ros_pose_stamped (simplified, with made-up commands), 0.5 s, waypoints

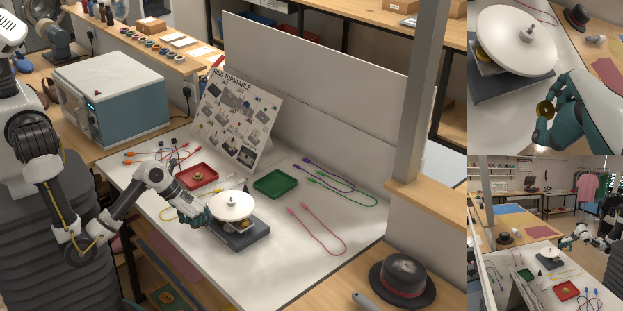R 375 -341 933, 0 0 -100, 70 -71 0, 16, tips 17 25 107, 17 67 108, 6 44 66, -10 40 59, -21 40 53. Camera -84 -1423 1955, 41 73 -55, 86 -51 -5
pose: {position: {x: 0.3750, y: -0.3406, z: 0.9329}, orientation: {x: 0.925, y: 0.379, z: 0.000, w: 0.002}}
gripper: {position: 0.0155}
thumb: {thumb_x: 0.0174, thumb_y: 0.0249, thumb_z: 0.1067}
index: {index_x: 0.0172, index_y: 0.0673, index_z: 0.1079}
middle: {middle_x: 0.0062, middle_y: 0.0436, middle_z: 0.0663}
ring: {ring_x: -0.0100, ring_y: 0.0405, ring_z: 0.0591}
little: {little_x: -0.0214, little_y: 0.0405, little_z: 0.0535}

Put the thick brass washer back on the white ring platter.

pose: {position: {x: 0.4473, y: -0.3392, z: 1.0071}, orientation: {x: 0.738, y: 0.675, z: -0.003, w: -0.002}}
gripper: {position: 0.0005}
thumb: {thumb_x: 0.0174, thumb_y: 0.0315, thumb_z: 0.1037}
index: {index_x: 0.0187, index_y: 0.0588, index_z: 0.1039}
middle: {middle_x: 0.0062, middle_y: 0.0446, middle_z: 0.0634}
ring: {ring_x: -0.0099, ring_y: 0.0417, ring_z: 0.0567}
little: {little_x: -0.0217, little_y: 0.0417, little_z: 0.0512}
